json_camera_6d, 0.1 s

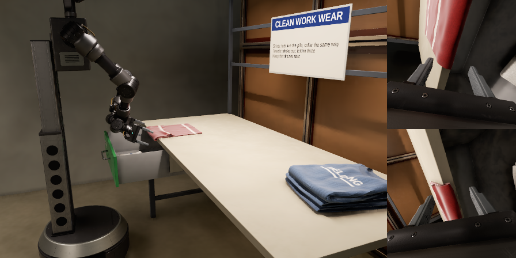R -273 56 1902, 90 35 26, -39 91 14, 72. L -362 0 2131, 84 30 46, -37 93 6, 72. Base. Camera 1340, -1 -97 -24
{"right": {"position": [-0.273, 0.056, 1.902], "rotation": [0.184, 0.230, -0.956, -0.389, 0.910, 0.144], "gripper": 0.072}, "left": {"position": [-0.362, 0.000, 2.131], "rotation": [0.405, 0.219, -0.888, -0.365, 0.929, 0.062], "gripper": 0.072}, "base": [0.000, 0.000, 0.000]}

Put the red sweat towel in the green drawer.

{"right": {"position": [-0.250, 0.055, 1.911], "rotation": [0.158, 0.231, -0.960, -0.391, 0.907, 0.154], "gripper": 0.072}, "left": {"position": [-0.338, -0.001, 2.139], "rotation": [0.413, 0.221, -0.884, -0.359, 0.931, 0.066], "gripper": 0.072}, "base": [0.000, 0.000, 0.000]}
